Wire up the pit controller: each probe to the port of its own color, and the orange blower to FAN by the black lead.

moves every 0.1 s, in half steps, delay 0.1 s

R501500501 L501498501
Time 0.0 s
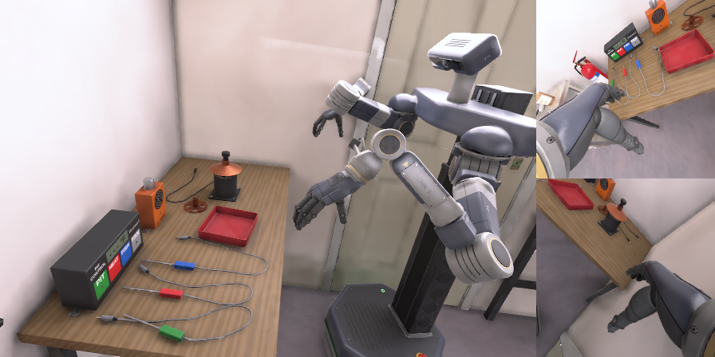C527 R575601575500600500401500488096t515488623i521606624m504606625r487607622l472604602e569548516 L540602405500600500599500512096t515512623i521394624m504394625r487393622l472396602e617597372

Lm500502500
Li498500500m500519499r500511501l500502501
Li496500500m500544485r500542494l502524507
Li495500500m501555462r502563467l506554496
Lm502541456r503551448l507561468
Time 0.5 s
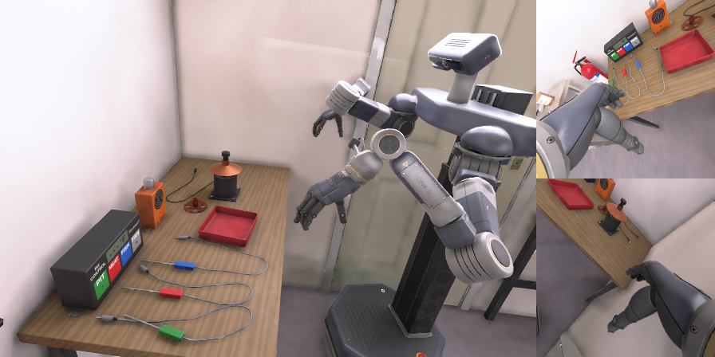C527 R575601575500600500401500488096t515488623i521606624m504606625r487607622l472604602e569548516 L540602405500600500599500512080t515512623i517394624m504439609r488438613l474423609e617597372

Li498500500m502517469r502523457l505538455
Ll501510466
Lm500501494l500499484
Lt500499500i500501500m500500496r500499495
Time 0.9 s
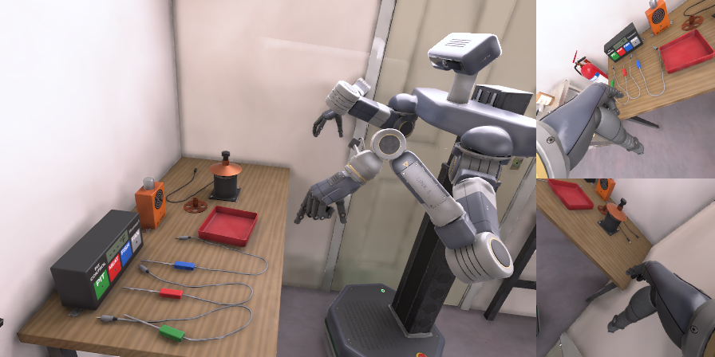C527 R575601575500600500401500488096t515488623i521606624m504606625r487607622l472604602e569548516 L540602405500600500599500512072t515512623i515395624m506456578r490461570l478461563e617597372

R495494488501500501500 L507502490501496501500t500491501i500509501l501500496
R481488468504498504500 L517506474503488503500t500487501i500511501
R468480445507498507500 L529510454506478503500t500486499i500515495
R458472425510498507500 L538514438506470503500t500488493i500514489
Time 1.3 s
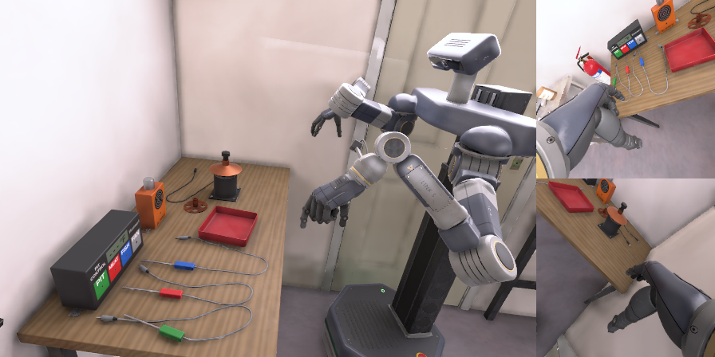C527 R571599568497600503401498487096t515488623i521606624m504606625r487607622l472604602e573551504 L543603399499600502598501521052t515499624i515408624m506456575r490460566l479461559e622601371

R448468414511496509500 L541514429507468505500t500487486i500514483
R447470413511496509500e583566393 L540514428507468505500t501489485i501511488e555524495
R447470416511496509500e593560409 L539516431506466503500t501488489i501510494e554522496
R447470416510496510500e598546426 L541516432506466503500t501488495i501510499e550524501
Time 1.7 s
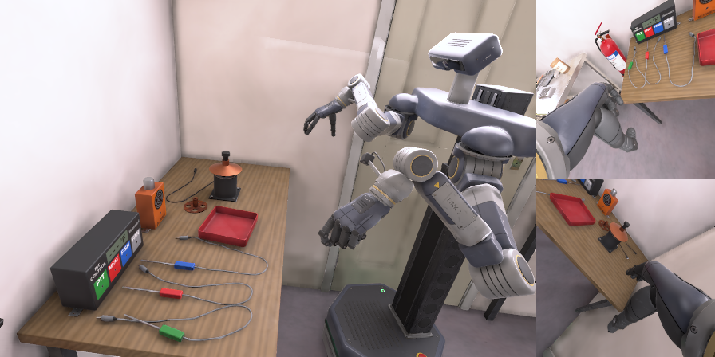C527 R559592549491599512402493484096t515488623i521606624m504606625r487607622l472604602e592564480 L551607383494600507589502545028t516484608i516425608m506456575r490460566l479461559e634606370

R447470416510496510500e593542441 L541514432507468505500i501505500e548526505
R447470416510496510500 L539514431507468505500t501492499i501505500e546522506
R447470416510496510500 L539514431504466504500t499502499i500502499m500500499
R445470417511496509500 L539516434506466503500t500497498i501508497m500500497r500500498l500500498
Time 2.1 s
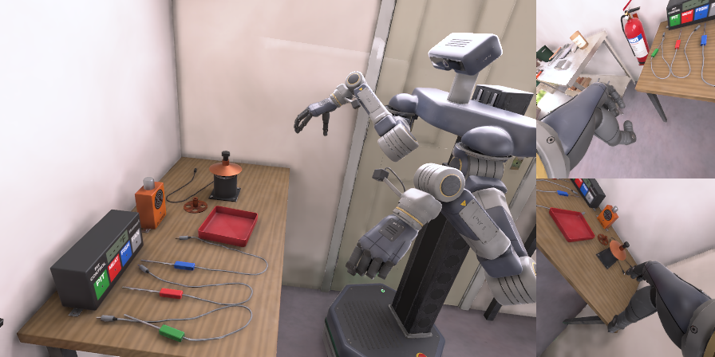C527 R546585530484597520403488480096t515488623i521606624m504606625r487607622l472604602e609574470 L560611368489599510575502566015t517474606i517432608m506456575r490460566l479461559e644612371

R448472420510496507500 L538514435507468505500t501500500i500502500m500501500r501500500l500500501
R452474425508496509500 L535514438506470503500t501498501m500500501r500500501l500500501
R461478440508498509500 L530510450503476503500t500499500i500501500m500500501r500500501l500500501
R473484459505498506500 L523506465503482503500t500492497i501508497m500500498r500500497l500500498
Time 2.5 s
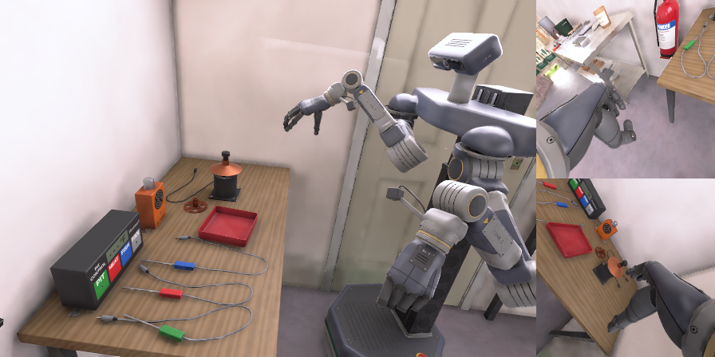C527 R535579514478594527404484477096t515488623i521606624m504606625r487607622l472604602e615580469 L567614354483598511558500581012t517473606i518435607m506457574r490460566l479461560e650615374

R485490478 L513502482501490501500t500499500i500499500m500500501r500500499l501500500
R496496493 L506500495m500500501
Li499495502r500500502l500500501
hold
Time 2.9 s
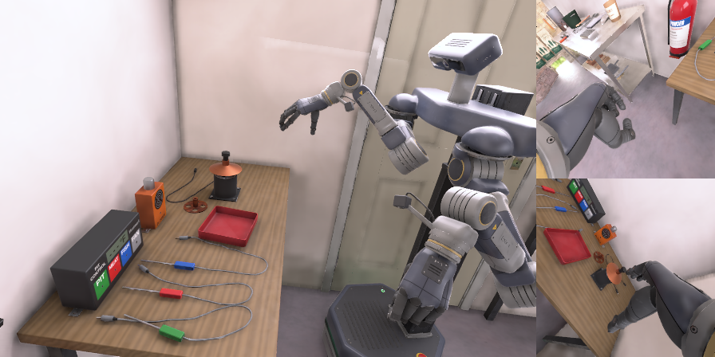C527 R533578510477593527404483476096t515488623i521606624m504606625r487607622l472604602e616580468 L568615351482598511554500584011t517472606i517434608m506457574r490460566l479461560e651616374

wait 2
L501498504
R503498506 L503496506e504494496
R504498507
hold
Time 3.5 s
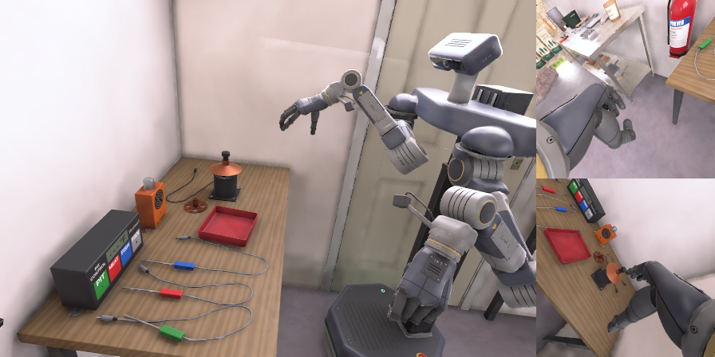C527 R533578511477593527404483476096t515488623i521606624m504606625r487607622l472604602e616580468 L569615351483598511555500584012t517472606i517434608m506457574r490460566l479461560e652615374

hold
hold
R501496501 L503494503
R501486501e499494501 L503484503e499488501
R501472504e499480501 L501472501e499472501
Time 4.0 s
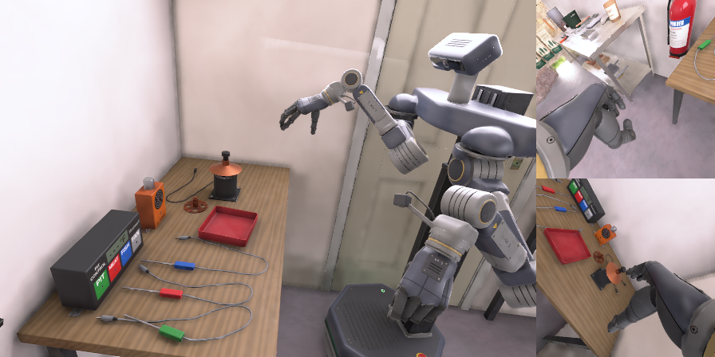C527 R533576511477593527404483476096t515488623i521606624m504606625r487607622l472604602e615579469 L569613351482598511555500584012t517472606i517434608m506457574r490460566l479461560e651614373

R501462504e500466500 L501460501e500462500
R503452503e500458500 L503450503e497456497
R503446503e497452500 L501444504e495452494
R503454503e500458500 L500454503e497458497
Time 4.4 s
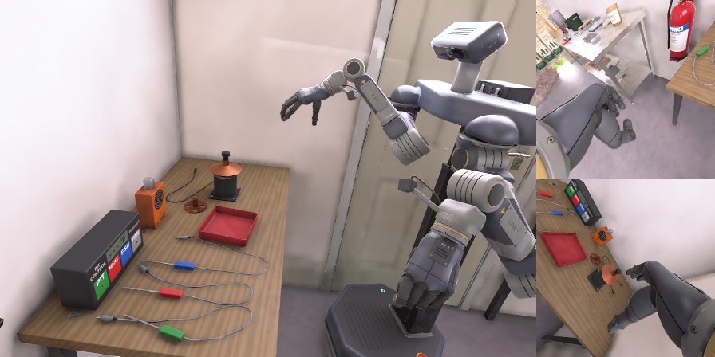C527 R533566511476593527404483476096t515488623i521606624m504606625r487607622l472604602e615569469 L569603351482598511555500584012t517472606i517434608m506457574r490460566l479461560e651604373

R503462503e503464500 L501462501e500462500
R501462501e503464500 L503462503e500462500
R501462501e501466499 L503462503e500464500
R503464503e500468500 L503464503e499466501
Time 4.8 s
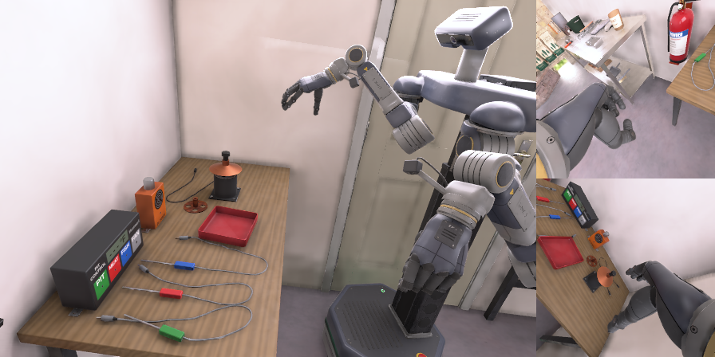C527 R533558511477593527404483476096t515488623i521606624m504606625r487607622l472604602e615561469 L569594351483598511555500584012t517472606i517434608m506457574r490460566l479461560e651596373

R503464503e500466500 L501462501e499464501
R501462504e503464500 L501460501e499462501
R501460504e503462500 L503458503e500460500
R503460503e501464499 L503458503e500460500
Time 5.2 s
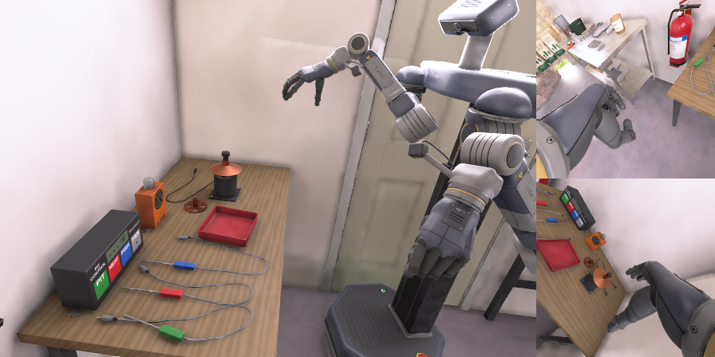C527 R533549511477593527404483476096t515488623i521606624m504606625r487607622l472604602e615552469 L568586351482598511555500584012t517472606i517434608m506457574r490460566l479461560e651588373

R503460503e501464499 L503458503e500460500
R503460503e501464499 L501460501e500460500
R503468503e503468500 L501468501e501466504
R503480503e504480499 L503478503e503476506
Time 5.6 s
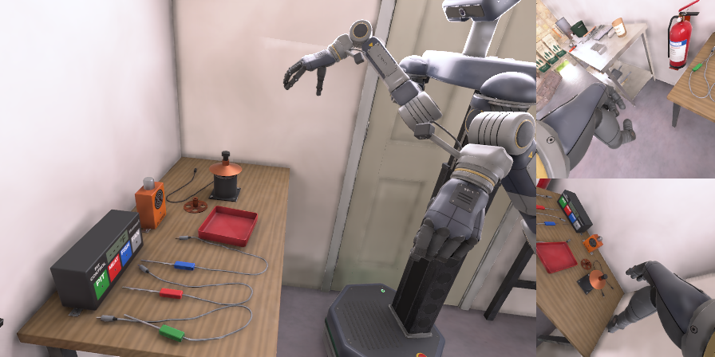C527 R533541511477593527404483476096t515488623i521606624m504606625r487607622l472604602e615544469 L568578351482598511555500584012t517472606i517434608m506457574r490460566l479461560e651579373

hold
hold
hold
hold
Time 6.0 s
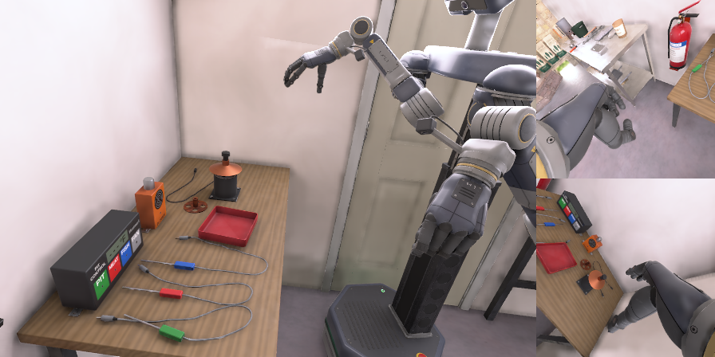C527 R533540511477593527404483476096t515488623i521606624m504606625r487607622l472604602e615543469 L569577351482598511555500584012t517472606i517434608m506457574r490460566l479461560e652578374

hold
B501500499
B505499496
L500498503 B513498491
R496500504500500500500 B521497485
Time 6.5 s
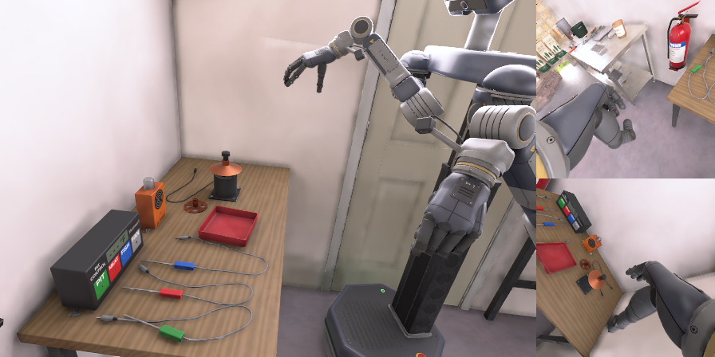C527 R533540512476593527404483477096t515488623i521606624m504606625r487607622l472604602e612543469 L567577352482598511555500583012t517472606i517434608m506457574r490460566l479461560e647578374

B528496480
B535495475
R497502503 B542494470
B546493467
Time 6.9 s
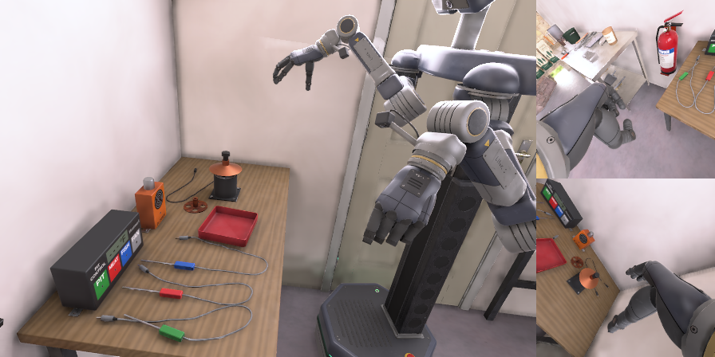C527 R520540521478593529403483483096t515488623i521606624m504606625r487607622l472604602e595543474 L543577359483598513561500579012t517472606i517434608m506457574r490460566l479461560e623578376

B550492464
B553492461
B555491460
B556491459
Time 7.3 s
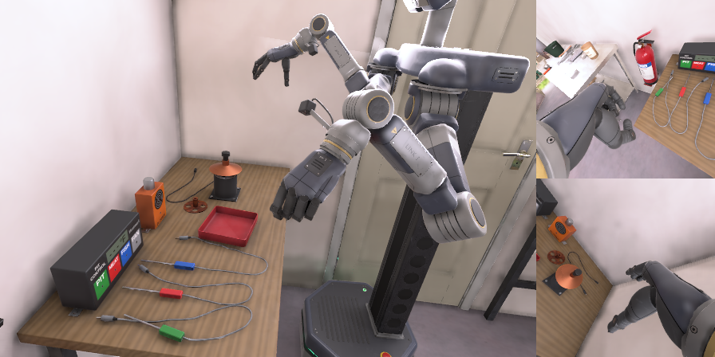C527 R501540538482593531402483494096t515488623i521606624m504606625r487607622l472604602e570543483 L505577375485598514570500572012t517472606i517434608m506457574r490460566l479461560e586578382

B557491459
B555491460
B552492462
B549493465
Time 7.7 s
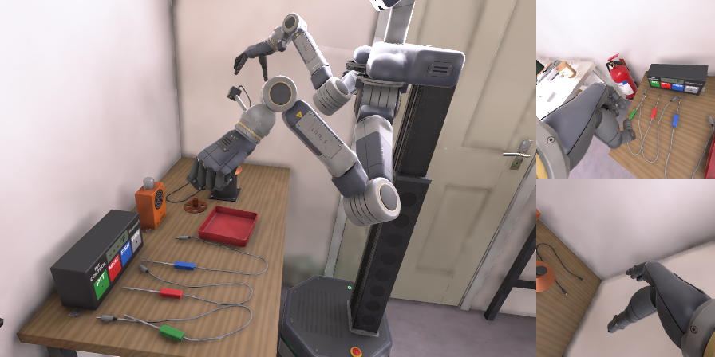C527 R482541560486593533402483507096t515488623i521606624m504606625r487607622l472604602e545543495 L467577397487598516578500563012t517472606i517434608m506457574r490460566l479461560e549578394

B545493468
B539494472
B533495476
B526496481
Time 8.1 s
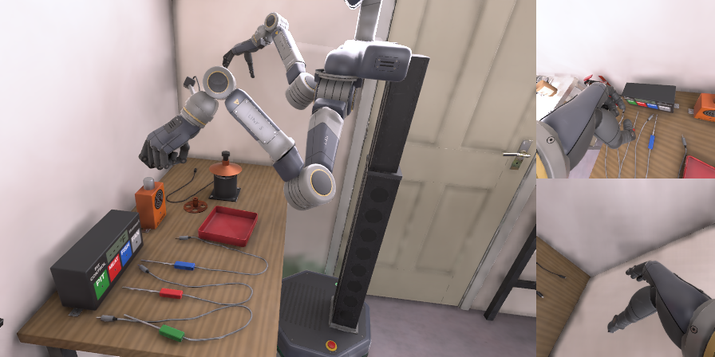C527 R470541577489593534403483516096t515488623i521606624m504606625r487607622l472604602e528543506 L439577417489598517584500555012t517472606i517434608m506457574r490460566l479461560e523578405

B519497486
B511499492
hold
hold
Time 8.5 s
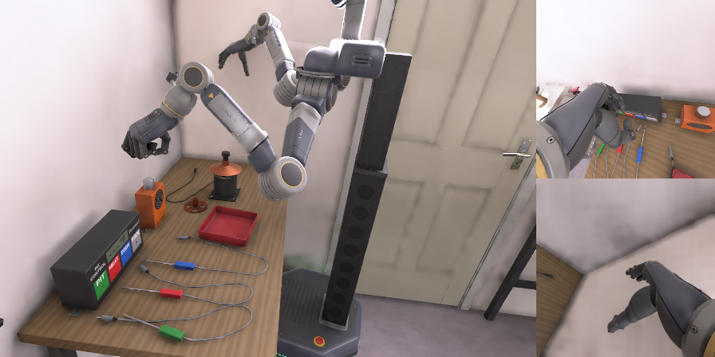C527 R467540584491593535403483520096t515488623i521606624m504606625r487607622l472604602e523543510 L429577425489598518586500552012t517472606i517434608m506457574r490460566l479461560e515578409

hold
hold
hold
hold
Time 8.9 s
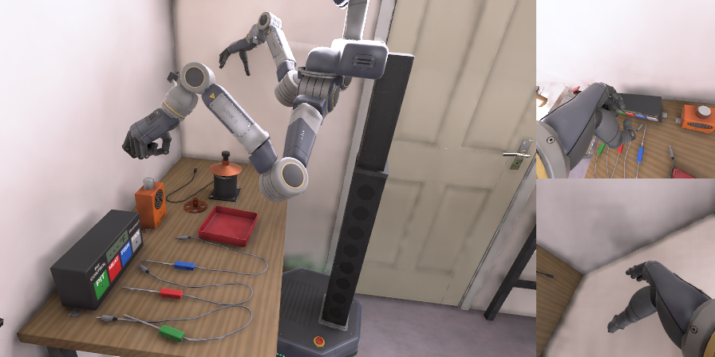C527 R467540583490593535403483519096t515488623i521606624m504606625r487607622l472604602e523543510 L431577424489598518585500552012t517472606i517434608m506457574r490460566l479461560e515578409

hold
hold
hold
hold
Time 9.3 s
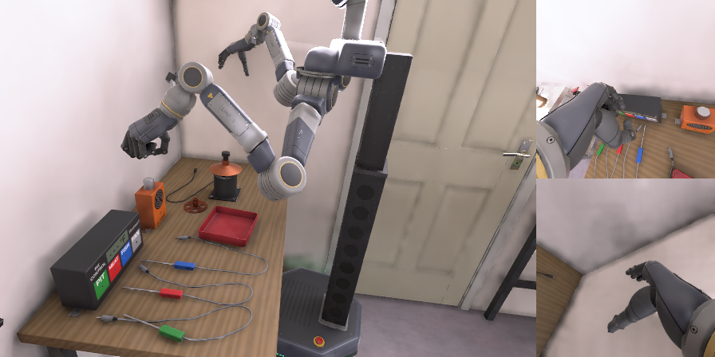C527 R467540584491593535403483519096t515488623i521606624m504606625r487607622l472604602e523543510 L430577425489598518585500552012t517472606i517434608m506457574r490460566l479461560e515578409

L502518487501492501500
L498540469501484501500
L498558450503476503500
L498572439503470503500
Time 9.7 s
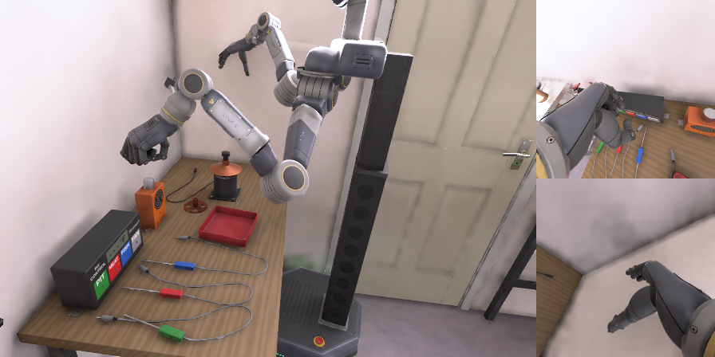C527 R467540584491593535403483519096t515488623i521606624m504606625r487607622l472604602e523543510 L429583420487598518581500559012t517472606i517434608m506457574r490460566l479461560e518583411

L498580436503466503500e533538524
L498580436504466504500e527534524
L498578436503466506500e522534526
L498580436503466506500e516530526
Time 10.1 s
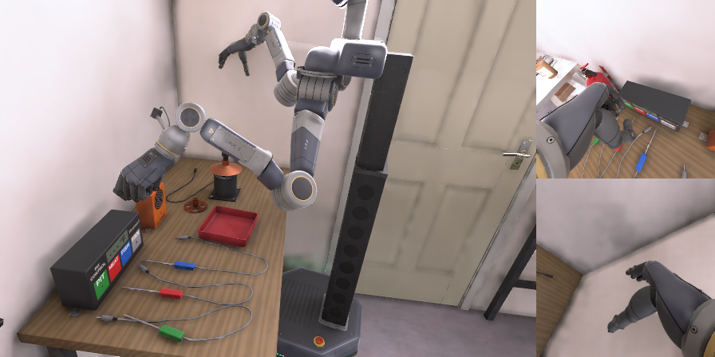C527 R467540584491593535403483519096t515488623i521606624m504606625r487607622l472604602e523543510 L428601405480596517564500577012t517472606i517434608m506457574r490460566l479461560e525591417

L497580435501466504500e509522524
L497580435501466504500e503518521
L498578436501466504500e498514518
L497578435501466507500e492510515
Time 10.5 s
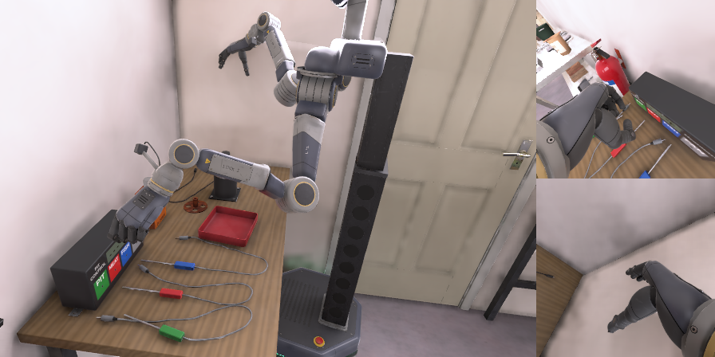C527 R467540584491593535403483519096t515488623i521606624m504606625r487607622l472604602e523543510 L427619390473596513542499591012t517472606i517434608m506457574r490460566l479461560e526596422

L495578436501466507500e485506511
L495578439500468506500e477500508
L495574442500468506500e470494503
L494566449500470506500
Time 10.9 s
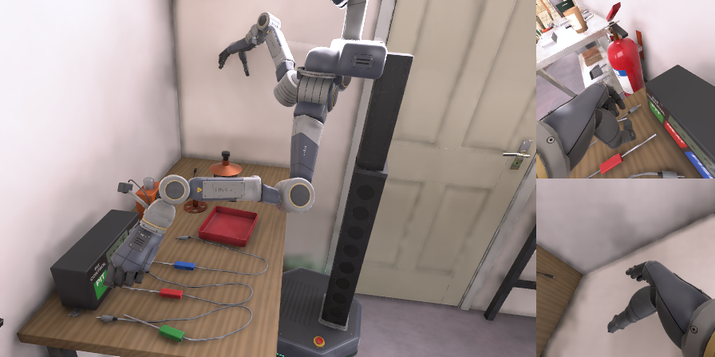C527 R467540584490593535403483519096t515488623i521606624m504606625r487607622l472604602e523543510 L425637376467594507518499598012t517472606i517434608m506457574r490460566l479461560e522596423

L494550464498478504500
L494534479498484504500
L498514491
L500500500
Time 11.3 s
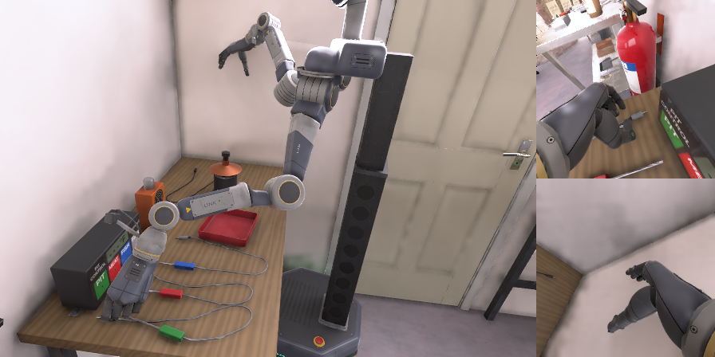C527 R467540584491593535403483519096t515488623i521606624m504606625r487607622l472604602e523543510 L423648369464593501503500600012t517472606i517434608m506457574r490460566l479461560e517595424

hold
hold
L493512498
L485526498
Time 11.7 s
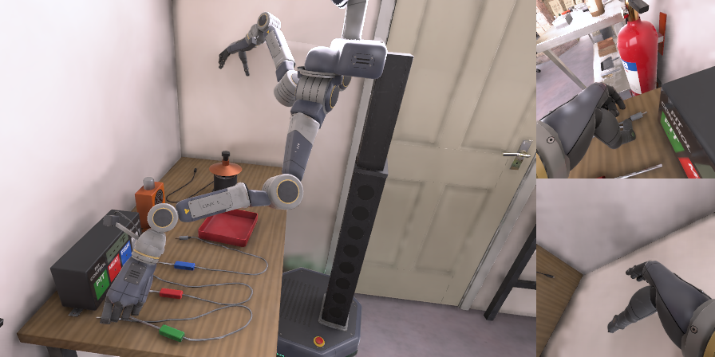C527 R467540584490593535403483519096t515488623i521606624m504606625r487607622l472604602e523543510 L423649368464593501503500600012t517472606i517434608m506457574r490460566l479461560e516594424

L486530499
L490528501t500496500i500504500
L494522500500498500500t500497499i500503499r500500499
L499514501t500492497i501507497m500500497r500500497l500500498
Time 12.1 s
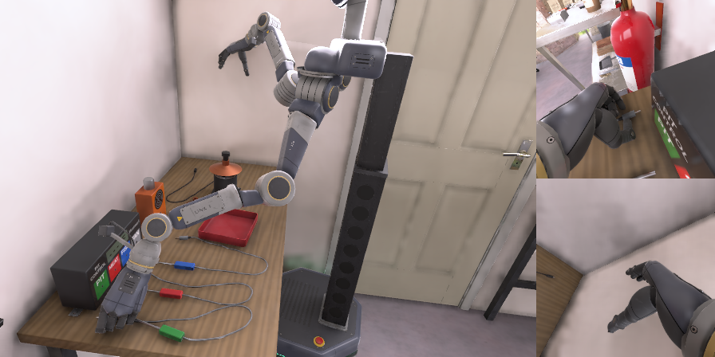C527 R467540584491593535403483519096t515488623i521606624m504606625r487607622l472604602e523543510 L420656368464593501502500600008t517469606i518437608m506457574r490460566l479461560e511592424

L500506503t500500499i500502499m499500500r499500500l501500500
Lt501496498i501506498m500500499r500500499l500500499
Lt501493497i501509496m500500497r500500497l501500497
Lt501495499i501506498r500500497l501500497
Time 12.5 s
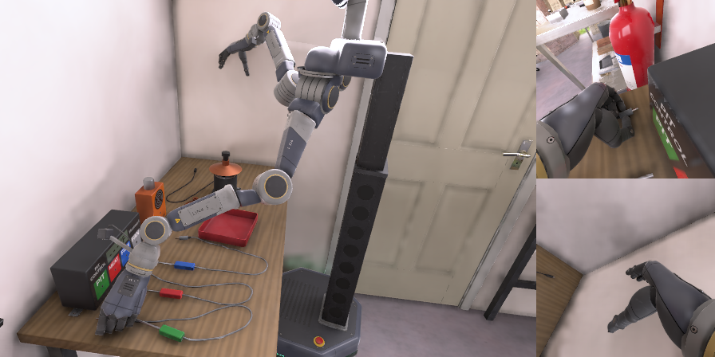C527 R467540584491593535403483519096t515488623i521606624m504606625r487607622l472604602e523543510 L419657368464593501502500600000t518465604i519442605m506457572r490460564l479461558e510592425

Lt500500501i500501501m500500497r500500497l501499497
Lm500500497r500500497l500500498
L504500502t500495498i501505498m500500497l500500498
L503502500t501490495i502510495m500500497r500499498l500499498
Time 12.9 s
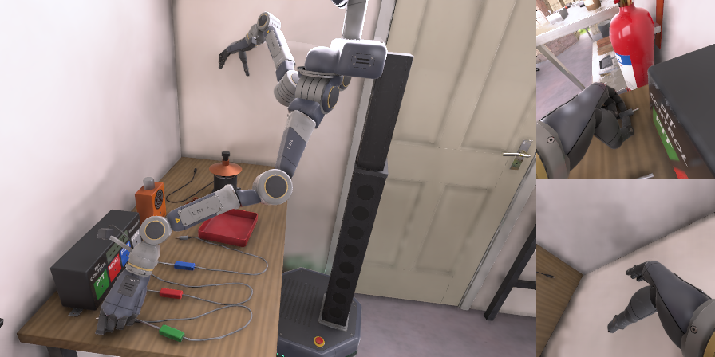C527 R467540584490593535403483519096t515488623i521606624m504606625r487607622l472604602e523543510 L419657368464593501502500600001t518465605i519442607m506457568r490460560l479461555e510592425

Lt501488494i502511494m500500497r500499498
Lt501487493i502512493r500499498l500499498
L503502503t502485492i503513492m500499498r500499498
Lm500499498l500499498
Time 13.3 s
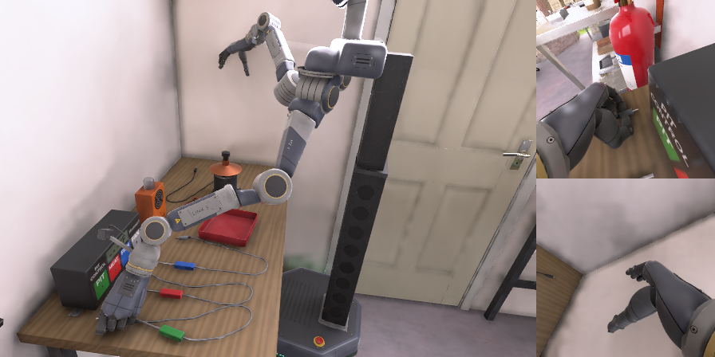C527 R467540584491593535403483519096t515488623i521606624m504606625r487607622l472604602e523543510 L419657368464593501502500600000t518464604i520443606m506456565r490459558l479459552e510592425

Lt502483491i502516491r499499499
Lm500499499r499499499
L504498502
L504478502500502500500
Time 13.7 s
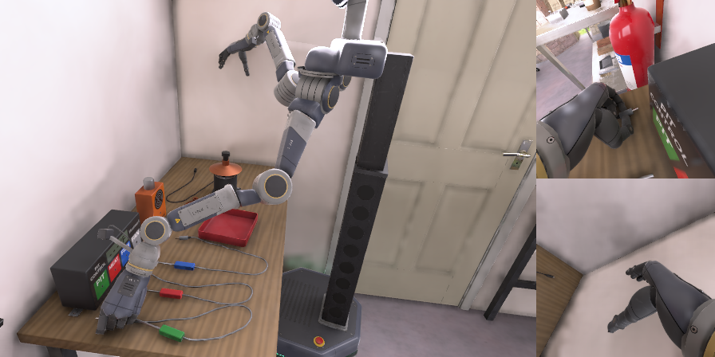C527 R467540584491593535403483519096t515488623i521606624m504606625r487607622l472604602e523543510 L419657368464593501502500600000t518464605i519443607m506455563r490458557l478458551e510592425

L510456505
L533446518500504500500e550520498
L554452537500506500500e569534510
L537472555500508500500e550532522
